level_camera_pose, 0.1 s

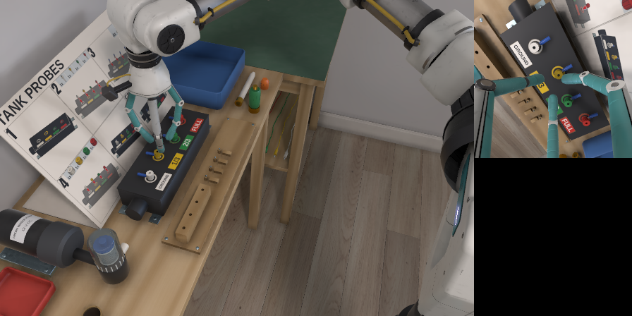R -157 626 628, 0 100 0, -21 0 98, 30, tips 0 -22 200, 18 11 200, -18 11 200. Base. Camera 741, 1 73 68, 100 -1 0
R461656407500600500479500598030t500500500i500500500m500500500 B500500500

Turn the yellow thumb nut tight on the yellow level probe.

R473648403500600500479500598056t500486500i513507500m487507500
